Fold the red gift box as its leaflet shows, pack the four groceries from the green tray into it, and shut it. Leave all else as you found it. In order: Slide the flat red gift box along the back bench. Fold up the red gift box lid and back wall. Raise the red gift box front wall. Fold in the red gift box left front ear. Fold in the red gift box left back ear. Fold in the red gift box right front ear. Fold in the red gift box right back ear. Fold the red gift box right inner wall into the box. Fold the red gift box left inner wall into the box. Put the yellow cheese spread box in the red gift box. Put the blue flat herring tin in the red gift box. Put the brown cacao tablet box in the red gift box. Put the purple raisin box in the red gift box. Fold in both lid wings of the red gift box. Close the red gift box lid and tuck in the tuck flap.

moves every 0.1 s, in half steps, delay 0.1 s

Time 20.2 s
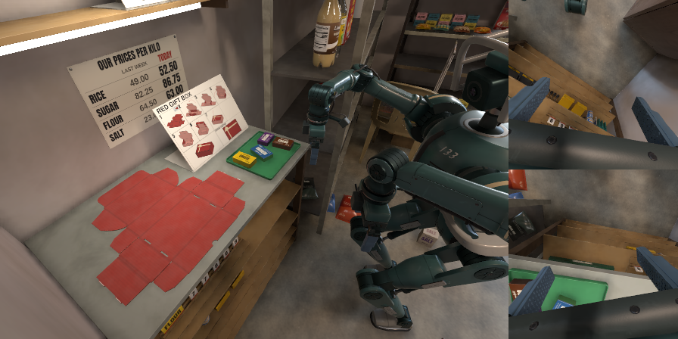C541 R548638430501600501482501402110e595592487 L564638349499600500482500402110e611575291

hold
E509506
E533522
E567543
E600565
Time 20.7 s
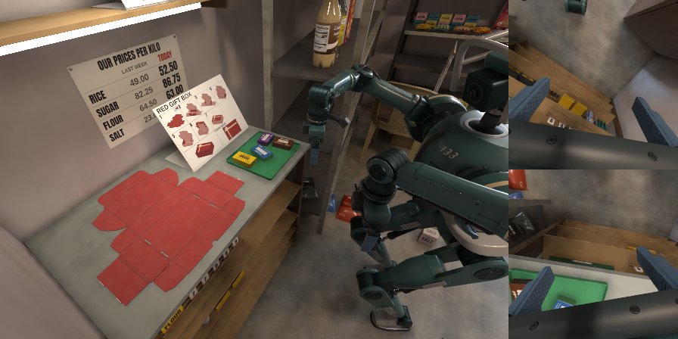C541 R548638430501600501482501402110e595592487 L564638349499600500482500402110e611575291

E625581
E636589
E630585
E608571
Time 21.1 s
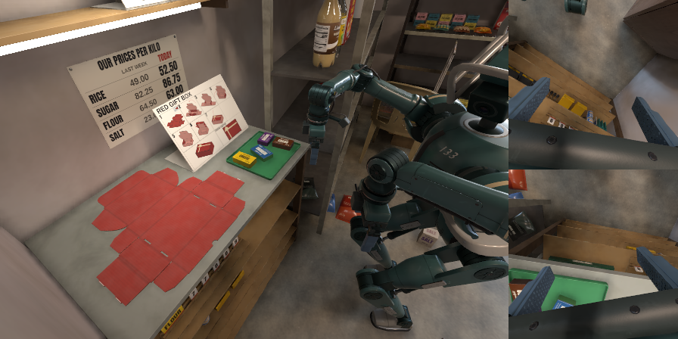C541 R548638430501600501482501402110e595592487 L564638350499600500482500402110e611575291

E574548
hold
hold
hold
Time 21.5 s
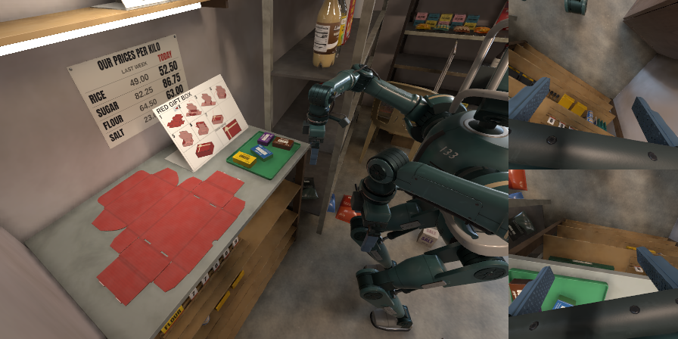C541 R548638430501600501482501402110e595592487 L564638350499600500482500402110e611575291

hold
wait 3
E490498
E467494
E434487
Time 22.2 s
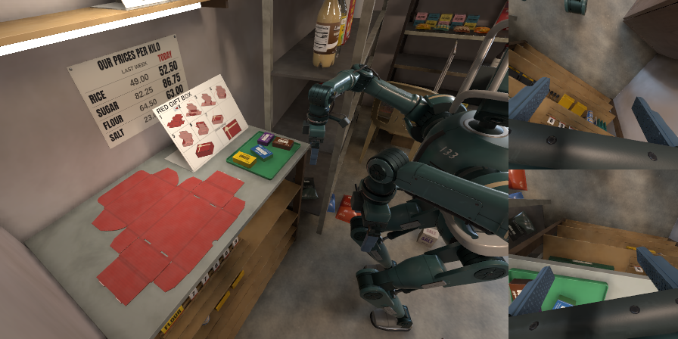C541 R548638430501600501482501402110e595592487 L564638350499600500482500402110e611575291

E401481
E376476
E365474
E369475
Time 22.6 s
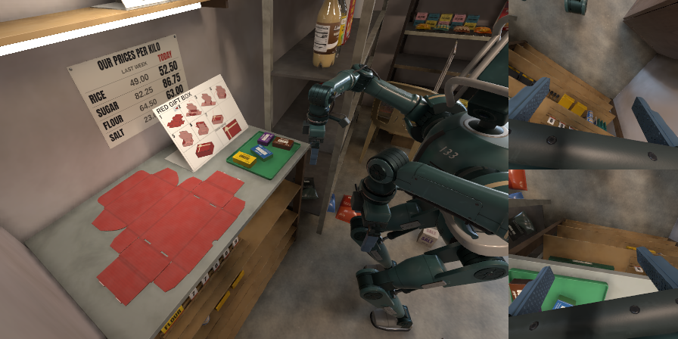C541 R548638430501600501482501402110e595592487 L564638350499600500482500402110e611575291

E389479
E423485
hold
hold
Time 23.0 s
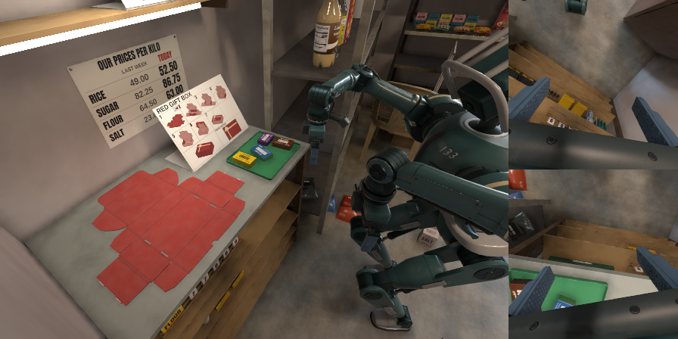C541 R548638430501600501482501402110e595592487 L564638350499600500482500402110e611575291

hold
hold
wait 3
R500498500 L500498500
R500490500e500490500 L500490500e500490500
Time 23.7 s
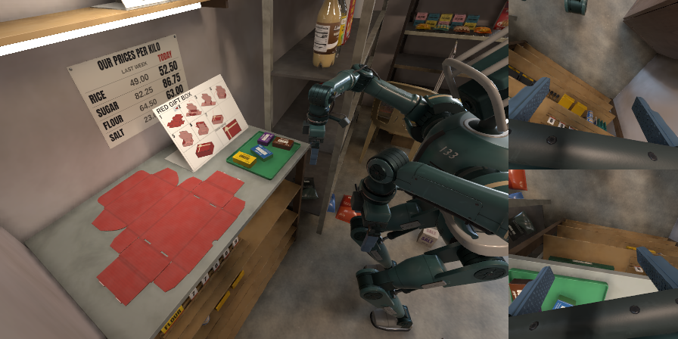C541 R548638430501600501482501402110e595592487 L564638350499600500482500402110e611575291

R500480500e500480500 L500480500e500480500
R500468500e500468500 L500470500e500468500
R500460500e500462500 L500460500e500462500
R500452500e500454498 L500450500e502456500
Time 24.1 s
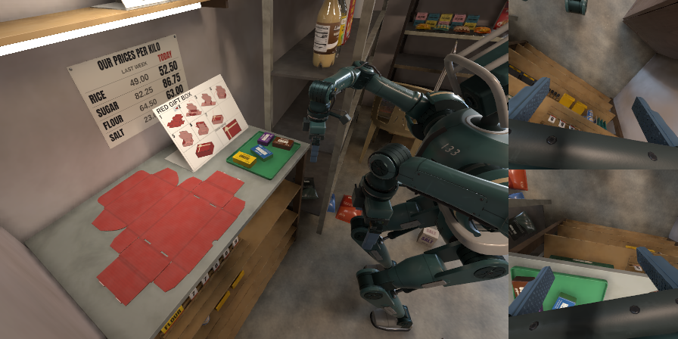C541 R548634430501600501482501402110e595589487 L564634349499600500482500402110e611572291

R500448500e500452498 L500446500e502454500
R500448500e500452498 L500448500e502452502
R500452500e500456500 L500454500e500454500
R500458500e500458500 L500460500e500458500
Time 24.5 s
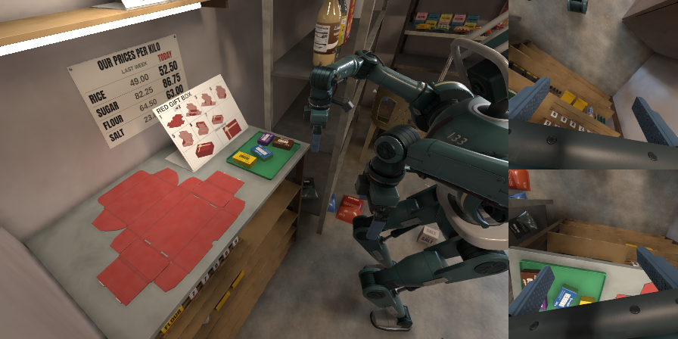C541 R548623430501600501482501402110e596579487 L564623350499600500482500402110e611562291

R500460500e500458500 L500460500e500458500
R500460500e500458500 L500458500e500458500
R500460500e500458500 L500458500e500458500
R500462500e500460500 L500462500e500460500
